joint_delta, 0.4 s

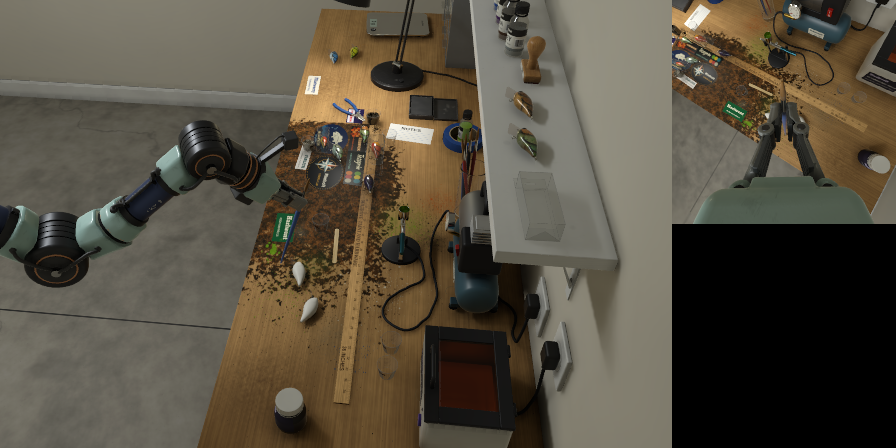R joints -112 35 92 11 -87 -5, -286 581 300, -42 52 -75, 83 54 -9, 6. Torso joints 607. Base. Camera 597 781 1088, -72 -10 -69, -14 99 -1

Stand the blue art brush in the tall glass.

R470519488503512441494 B500500500
